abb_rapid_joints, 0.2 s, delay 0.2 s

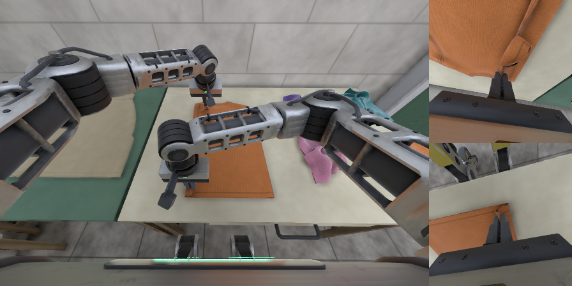R joints 74 2 -94 107 73 -90 106, 278 69 831, 0 0 -100, 1 100 0, 3. L joints 86 8 -96 59 72 -70 56, 615 31 873, 37 0 -93, 1 100 0, 3. Torso joints 374. Base. Head 0 52. Camera 115 0 1240, 62 0 -79, 0 -100 0
T_ROB_R: MoveAbsJ [74.1,2.1,-94.3,107.2,73.2,-90.4,106.2], vmax, fine, tool0;
T_ROB_R: g_MoveTo 3.4;
T_ROB_L: MoveAbsJ [86.0,7.7,-96.0,59.3,72.0,-69.7,55.7], vmax, fine, tool0;
T_ROB_L: g_MoveTo 3.5;
Set_torso [373.9];
Set_base [0.0,0.0,0.0];
Set_head [0.1,52.0];

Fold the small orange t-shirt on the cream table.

T_ROB_R: MoveAbsJ [72.5,5.3,-96.5,109.3,70.8,-88.6,105.7], vmax, fine, tool0;
T_ROB_R: g_MoveTo 3.7;
T_ROB_L: MoveAbsJ [81.8,-0.5,-99.4,52.6,66.6,-64.1,61.1], vmax, fine, tool0;
T_ROB_L: g_MoveTo 0.0;
Set_torso [376.2];
